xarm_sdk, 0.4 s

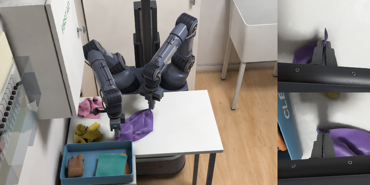R 584 -180 919, 6 0 -100, -100 -2 -6, 2. L 413 -5 923, 0 -2 -100, 50 87 -2, 4. Base. Camera 1709 -53 2169, -75 -1 -66, 3 100 -5
right.set_servo_cartesian([584.4, -180.2, 918.8, -176.7, 0.0, -88.7])
right.set_gripper_position(17)
left.set_servo_cartesian([412.9, -4.7, 923.2, -178.8, 0.8, 150.1])
left.set_gripper_position(28)
base.move(0.0, 0.0, 0.0)

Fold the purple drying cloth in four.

right.set_servo_cartesian([575.6, -186.3, 978.7, -167.0, -0.3, -88.3])
right.set_gripper_position(0)
left.set_servo_cartesian([404.6, -12.2, 993.7, -176.3, 2.2, 150.1])
left.set_gripper_position(46)
base.move(0.1, 0.1, 0.0)
